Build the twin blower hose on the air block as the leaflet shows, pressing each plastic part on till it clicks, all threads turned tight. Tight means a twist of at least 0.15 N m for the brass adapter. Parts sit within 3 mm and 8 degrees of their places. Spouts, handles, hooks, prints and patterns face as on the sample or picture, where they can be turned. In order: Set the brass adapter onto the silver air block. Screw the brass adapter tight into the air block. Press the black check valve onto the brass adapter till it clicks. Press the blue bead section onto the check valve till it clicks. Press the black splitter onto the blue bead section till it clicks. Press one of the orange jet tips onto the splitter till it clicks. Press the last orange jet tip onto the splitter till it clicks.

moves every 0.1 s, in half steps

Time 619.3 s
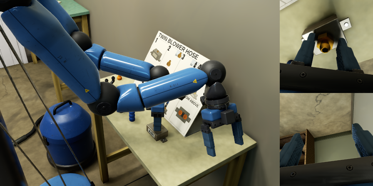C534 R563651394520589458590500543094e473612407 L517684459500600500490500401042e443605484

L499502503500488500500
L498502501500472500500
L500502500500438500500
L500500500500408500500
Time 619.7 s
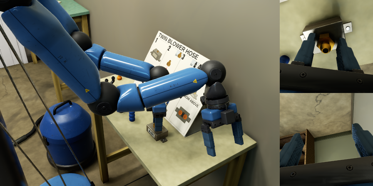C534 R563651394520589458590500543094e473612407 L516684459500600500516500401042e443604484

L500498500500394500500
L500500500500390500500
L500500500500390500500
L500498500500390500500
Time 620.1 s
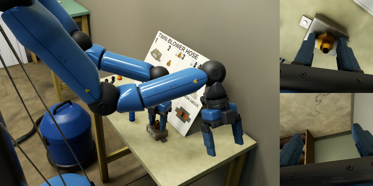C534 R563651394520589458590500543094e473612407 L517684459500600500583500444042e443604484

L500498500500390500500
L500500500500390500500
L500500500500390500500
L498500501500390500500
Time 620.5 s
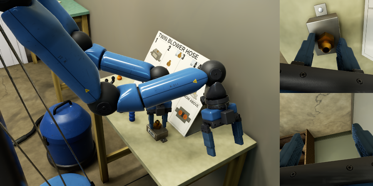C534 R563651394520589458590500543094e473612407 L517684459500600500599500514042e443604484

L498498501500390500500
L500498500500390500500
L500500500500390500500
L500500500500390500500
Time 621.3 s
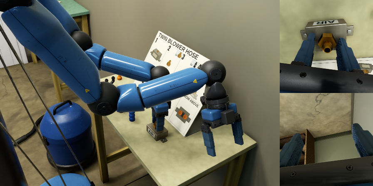C534 R563651394520589458590500543094e473612407 L517684459500600500466500594042e444604484

L499500498500390500500
L499500498500390500500
L500500500500390500500
L500500500500390500500
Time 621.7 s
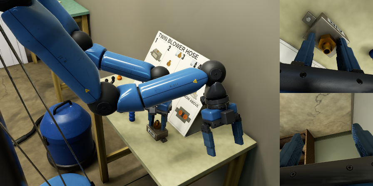C534 R563651394520589458590500543094e473612407 L516684459499600500411499547042e444604483

L500498500500390500500
L500498500500396500500
L500500500500426500500
L500500500500458500500
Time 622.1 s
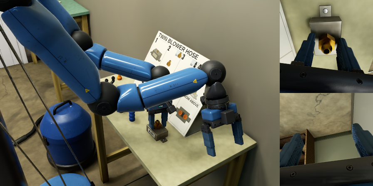C534 R563651394520589458590500543094e473612407 L517684459499600500406499466042e444604484

L500500500500482500500
hold
hold
L497498499502500499460
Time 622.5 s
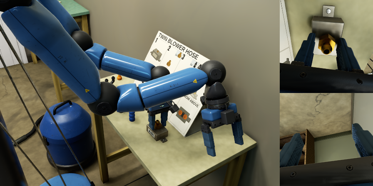C534 R563651394520589458590500543094e473612407 L517684459499600500409499459042e444604484

L497498499502500499460
L500500500500500500460
hold
hold
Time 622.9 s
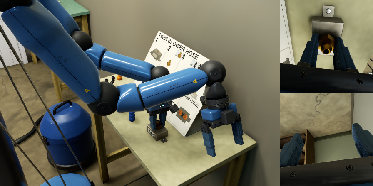C534 R563651394520589458590500543094e473612407 L517684459499600500409500459028e444604483

L498500501500500500469
L500500500500508500500
L500500500500544500500
L500500500500584500500
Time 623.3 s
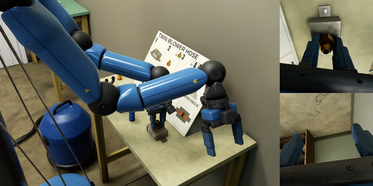C534 R563651394520589458590500543094e473612407 L516684459499600500402500481028e444604483

L500498500500604500500
L501498502500606500500
L501498502500606500500
L503498501500606500500
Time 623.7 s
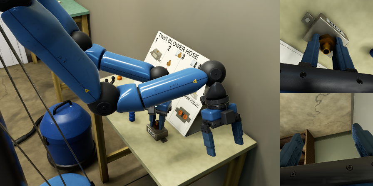C534 R563651394520589458590500543094e473612407 L516684459500600501418499558028e443604483

L503498501500604500500
L503498501500606500500
L503498501500606500500
L504498500500606500500
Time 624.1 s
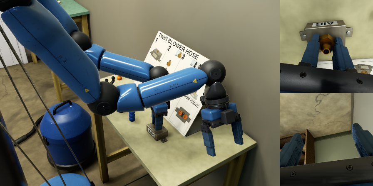C534 R563651394520589458590500543094e473612407 L516684459500600501485499599028e443605484

L503498498500606500500
L503498498500606500500
L503498498500606500500
L503498498500606500500
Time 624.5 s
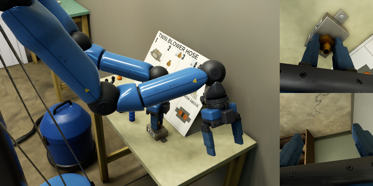C534 R563651394520589458590500543094e473612407 L516684460501600500561499579028e443605484

L504498495500606500500
L504498495500606500500
L502498496500606500500
L502498496500606500500
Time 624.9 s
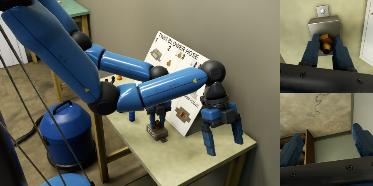C534 R563651394520589458590500543094e473612407 L516684460500600500599500511028e443605484

L501498495500606500500
L501498495500606500500
L501498495500606500500
L500496496500606500500
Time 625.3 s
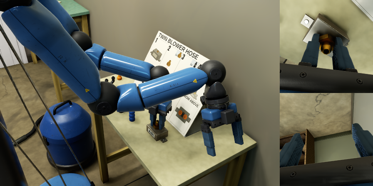C534 R563651394520589458590500543094e473612407 L517684460500600500577500436028e443604484

L500496496500606500500
L500496496500606500500
L498496497500606500500
L498496497500598500500
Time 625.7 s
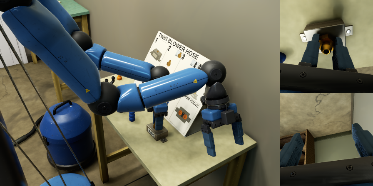C534 R563651394520589458590500543094e473612407 L517684459500600500517500402028e443604484

L498496497500562500500
hold
hold
L498496497500500500500
L498496497500500500514
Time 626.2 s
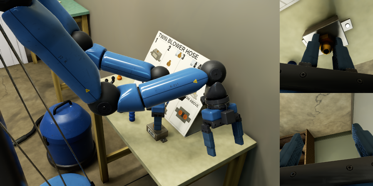C534 R563651394520589458590500543094e473612407 L517684459500600500490500401028e444604484

hold
hold
L497498499
L498500501500498500500
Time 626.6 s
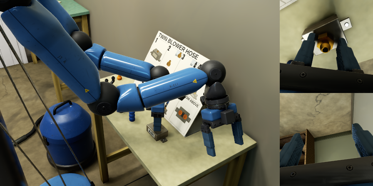C534 R563651394520589458590500543094e473612407 L516684459500600500490500401042e443604484

L500502500500488500500
L500502500500472500500
L500502500500438500500
L500500500500406500500
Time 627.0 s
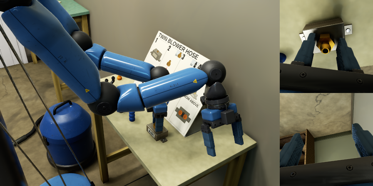C534 R563651394520589458590500543094e473612407 L517684459500600500515500401042e443604484

L500498500500392500500
L500498500500390500500
L498500501500390500500
L500500500500390500500
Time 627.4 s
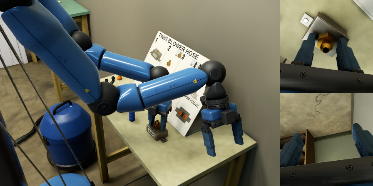C534 R563651394520589458590500543094e473612407 L516684459500600500589500453042e443604484

L500500500500392500500
L500498500500390500500
L498500501500390500500
L500500500500390500500
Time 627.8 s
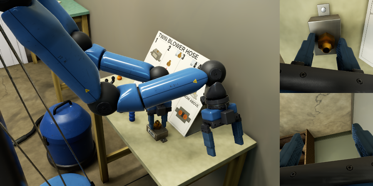C534 R563651394520589458590500543094e473612407 L516684459501600500594500534042e443605484

L500500500500390500500
L500498500500390500500
L500498500500390500500
L500500500500390500500
